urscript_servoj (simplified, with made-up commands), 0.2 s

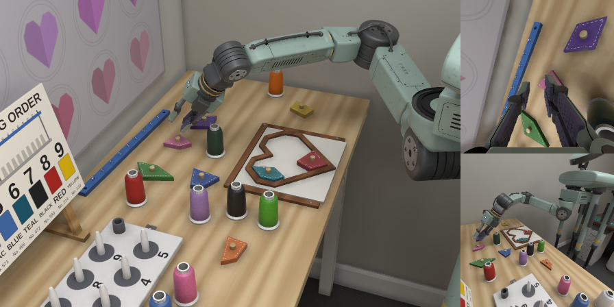R joints 52 100 -84 111 68 -71 -57, 836 46 83, 62 5 -78, -66 -50 -56, 25. Torso joints 571. Base. Camera 41 964 829, 47 -67 -58, -83 -56 -2
servoj([0.9066, 1.7373, -1.4582, 1.9344, 1.1944, -1.2474, -0.9881])
rq_move(202)
set_torso([0.571])
set_base([0.000, 0.000, 0.0000])

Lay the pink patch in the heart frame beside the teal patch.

servoj([0.9049, 1.7207, -1.4740, 1.9377, 1.1682, -1.2393, -0.9687])
